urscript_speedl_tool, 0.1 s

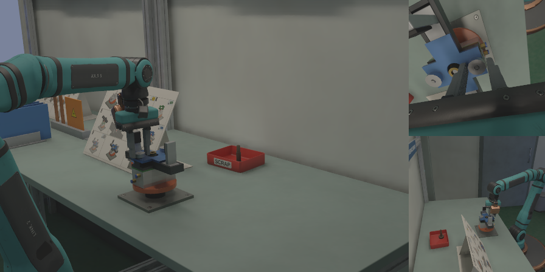R -197 434 1449, 0 100 0, -84 0 -54, 34. Camera 584, -1 26 96, 100 4 0

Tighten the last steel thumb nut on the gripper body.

speedl(in_tool([0.001, 0.000, 0.000, 0.01, -0.05, -1.98]), a=5)
rq_move(176)
